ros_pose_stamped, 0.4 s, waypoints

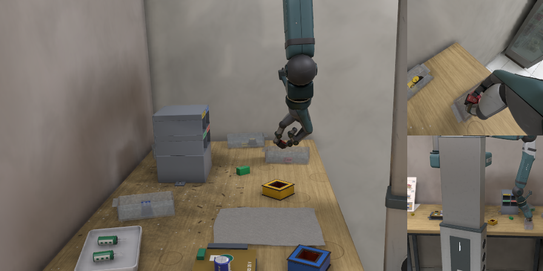R 257 -348 56, 67 -2 -74, -63 -54 -56, 6, tips 14 32 124, 16 62 125, 6 45 63. Base. Camera -73 813 386, 43 -87 -24, -90 -43 -6
pose: {position: {x: 0.2573, y: -0.3482, z: 0.0556}, orientation: {x: -0.816, y: 0.452, z: -0.321, w: 0.165}}
gripper: {position: 0.0063}
thumb: {thumb_x: 0.0145, thumb_y: 0.0323, thumb_z: 0.1238}
index: {index_x: 0.0160, index_y: 0.0619, index_z: 0.1252}
middle: {middle_x: 0.0064, middle_y: 0.0453, middle_z: 0.0627}
base: {forward: 0.0000, left: 0.0000, turn_left: 0.000}

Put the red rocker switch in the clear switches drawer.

pose: {position: {x: 0.2566, y: -0.3476, z: 0.0270}, orientation: {x: -0.820, y: 0.446, z: -0.319, w: 0.164}}
gripper: {position: 0.0000}
thumb: {thumb_x: 0.0150, thumb_y: 0.0368, thumb_z: 0.1223}
index: {index_x: 0.0165, index_y: 0.0574, index_z: 0.1237}
middle: {middle_x: 0.0064, middle_y: 0.0445, middle_z: 0.0627}
